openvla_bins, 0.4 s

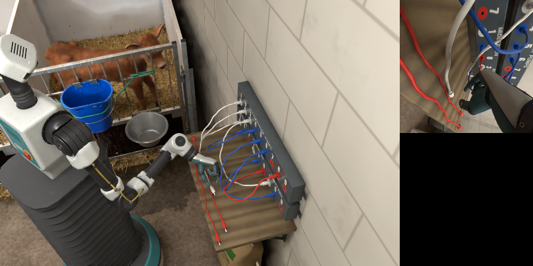R 53 207 1556, 23 97 4, 96 -23 13, 11, tips 15 29 125, 15 65 125, 6 44 75, -10 40 65, -21 39 59. Base. Camera 1350, -5 -67 -74

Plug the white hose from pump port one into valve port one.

127 131 132 147 114 123 27 128 128 128 128 128 128 128 128 128 128 128 128 128 128 128 128 128 128
